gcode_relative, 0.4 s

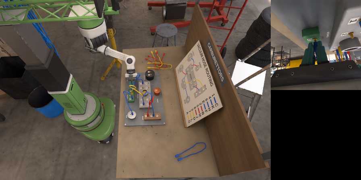R 496 -33 70, 0 -66 -75, 100 0 0, 12. Base. Camera 591 -746 1125, -5 55 -84, 100 0 -7

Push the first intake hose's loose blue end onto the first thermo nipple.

G91 G1 X0.0 Y0.9 Z-4.9 A0.0 B0.0 C0.0 S0.2
